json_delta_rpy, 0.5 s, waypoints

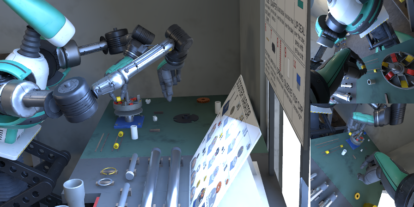R 585 -125 173, 0 0 -100, -35 94 0, 7, tips 15 30 124, 15 62 125, 6 43 74, -10 40 66, -21 39 59. L 408 5 135, 5 -18 -98, 94 33 -2, 1, tips 15 -36 124, 16 -59 125, 7 -45 63, -10 -42 56, -22 -42 51. Base. Camera 688 -1533 626, -10 94 -32, 99 8 -7

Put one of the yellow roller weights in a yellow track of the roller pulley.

{"right": {"position": {"x": 0.2, "y": 0.1, "z": -0.1}, "thumb": {"thumb_x": -0.2, "thumb_y": -0.1, "thumb_z": 0.0}, "index": {"index_x": -0.1, "index_y": -0.2, "index_z": 0.0}, "middle": {"middle_x": -0.1, "middle_y": 0.1, "middle_z": 0.2}, "ring": {"ring_x": 0.0, "ring_y": 0.0, "ring_z": -0.2}, "little": {"little_x": 0.1, "little_y": -0.1, "little_z": -0.6}}, "left": {"position": {"x": 3.0, "y": 55.0, "z": 19.8}, "rotation": {"roll": -3.8, "pitch": -2.6, "yaw": -38.1}, "grip": 0.00, "thumb": {"thumb_x": 0.9, "thumb_y": -10.4, "thumb_z": -3.4}, "index": {"index_x": 1.9, "index_y": 9.5, "index_z": -3.4}, "ring": {"ring_x": -0.1, "ring_y": -0.2, "ring_z": -0.1}, "little": {"little_x": 0.3, "little_y": 0.0, "little_z": -0.1}}, "base": {"forward": 0.1, "left": 0.0, "turn_left": 0.0}}
